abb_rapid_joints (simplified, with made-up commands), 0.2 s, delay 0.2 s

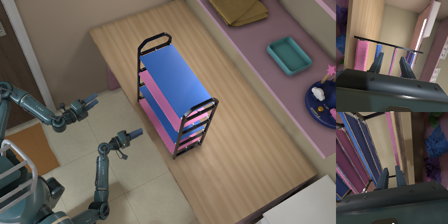R joints 42 1 -46 77 -53 -62 -17, 677 -66 47, 97 -26 2, 2 0 -100, 19. L joints 111 42 -99 122 18 -79 3, 565 134 259, 100 2 -6, 6 0 100, 45. Torso joints 187. Base. Camera 102 -654 1728, 40 30 -87, 71 -70 8
T_ROB_R: MoveAbsJ [41.6,0.7,-46.1,76.6,-52.5,-62.0,-17.0], v10, fine, tool0;
T_ROB_R: g_MoveTo 19.2;
T_ROB_L: MoveAbsJ [110.6,41.8,-98.9,122.3,18.2,-79.4,3.0], v10, fine, tool0;
T_ROB_L: g_MoveTo 45.0;
Set_torso [187.4];
Set_base [0.0,0.0,0.0];

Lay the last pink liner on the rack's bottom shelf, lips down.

T_ROB_R: MoveAbsJ [41.0,0.8,-46.1,78.7,-52.4,-63.2,-18.3], v50, fine, tool0;
T_ROB_R: g_MoveTo 59.2;
Set_base [0.1,0.1,0.0];
